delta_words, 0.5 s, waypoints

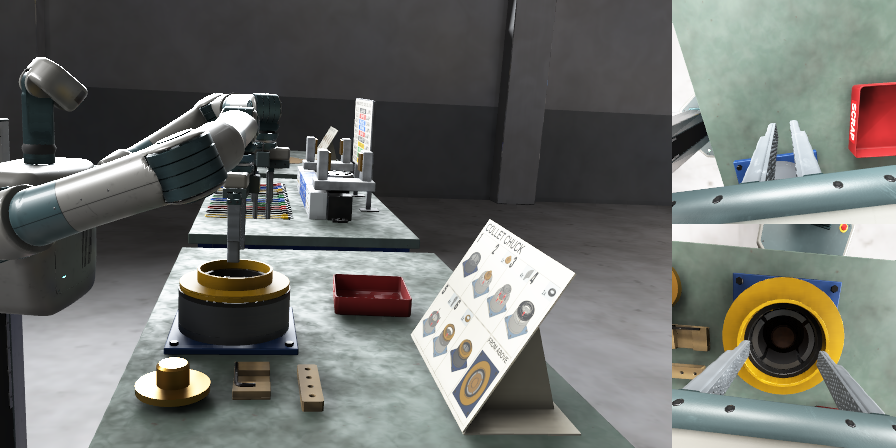R -191 341 1377, 0 100 0, -4 0 100, 102. L -170 317 1665, 0 100 0, 99 0 11, 20. Base. Camera 520, 1 20 98, 100 -5 0

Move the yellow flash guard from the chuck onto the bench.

R down 41 ccw 4 L right 0 B500500500
